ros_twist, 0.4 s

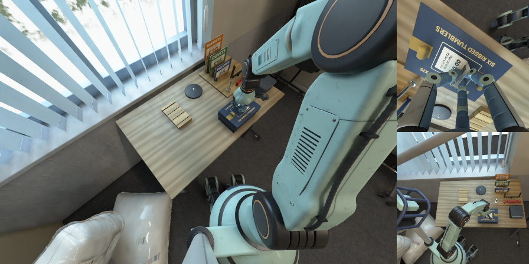R 425 -38 109, 2 -6 -100, -63 78 -6, 0, tips 0 -11 146, 6 2 147, -6 2 148. Base. Camera 35 206 690, 42 -3 -91, -7 -100 0

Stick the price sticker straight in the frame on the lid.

twist: {linear: {x: 0.006, y: -0.003, z: 0.000}, angular: {x: 0.35, y: 0.29, z: -0.02}}
gripper: {position: 0.000}
thumb: {thumb_x: 0.000, thumb_y: 0.000, thumb_z: 0.000}
index: {index_x: 0.000, index_y: 0.000, index_z: 0.000}
middle: {middle_x: 0.000, middle_y: 0.000, middle_z: 0.000}
cmd_vel: {linear: {x: 0.000, y: 0.000}, angular: {z: 0.000}}
